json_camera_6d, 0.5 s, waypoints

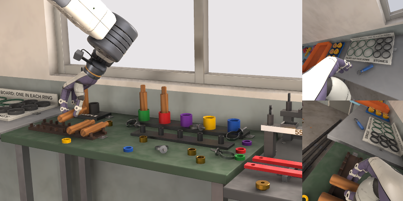R -254 37 1517, -10 99 -6, -82 -5 57, 20, tips 15 29 124, 24 63 125, 6 64 125, -10 40 60, -21 40 54. L -616 -225 1448, 4 98 21, 22 20 -95, 96, tips 15 12 123, 21 -106 124, 4 -106 125, -13 -107 122, -28 -104 102. Base. Camera 1220, -3 -98 -22
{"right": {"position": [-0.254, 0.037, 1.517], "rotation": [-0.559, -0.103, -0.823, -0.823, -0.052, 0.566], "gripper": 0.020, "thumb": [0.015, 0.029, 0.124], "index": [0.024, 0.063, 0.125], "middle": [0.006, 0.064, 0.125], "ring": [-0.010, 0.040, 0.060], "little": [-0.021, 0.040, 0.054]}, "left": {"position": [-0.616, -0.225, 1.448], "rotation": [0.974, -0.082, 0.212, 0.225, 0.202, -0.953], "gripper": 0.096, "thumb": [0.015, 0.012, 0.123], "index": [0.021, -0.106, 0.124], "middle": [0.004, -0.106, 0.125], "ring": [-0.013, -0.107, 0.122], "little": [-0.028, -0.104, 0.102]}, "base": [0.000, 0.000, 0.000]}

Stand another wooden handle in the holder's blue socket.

{"right": {"position": [-0.148, 0.004, 1.487], "rotation": [-0.696, 0.213, -0.686, -0.700, 0.013, 0.714], "gripper": 0.005, "thumb": [0.016, 0.041, 0.121], "index": [0.023, 0.056, 0.123], "middle": [0.006, 0.057, 0.123], "ring": [-0.010, 0.041, 0.057], "little": [-0.021, 0.042, 0.052]}, "left": {"position": [-0.616, -0.225, 1.447], "rotation": [0.974, -0.081, 0.213, 0.225, 0.203, -0.953], "gripper": 0.096, "thumb": [0.015, 0.012, 0.123], "index": [0.021, -0.106, 0.124], "middle": [0.004, -0.106, 0.125], "ring": [-0.013, -0.107, 0.122], "little": [-0.028, -0.104, 0.102]}, "base": [0.000, 0.000, 0.000]}
